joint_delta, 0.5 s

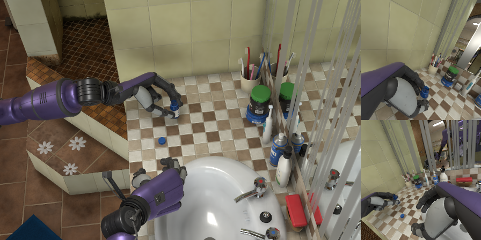R joints 66 16 -86 109 24 -48 113, 613 274 1009, -15 76 -63, 98 19 0, 54, tips 27 42 218, 41 122 219, 11 122 219, -18 70 116, -37 68 105. L joints -11 33 11 127 8 -61 95, 704 583 946, 69 -35 -63, -46 -89 -1, 28, tips 26 -54 217, 41 -108 219, 11 -108 219, -17 -75 98, -39 -73 89. Torso joints 530. Camera 651 -658 2458, 4 61 -79, 99 -11 -4

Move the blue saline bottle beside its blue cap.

R500500500500499498501501t500500500i500500500m500500500r500500500l501500500 L297601573551704692397486t501488497i499506498m500505498r500500500l501501500
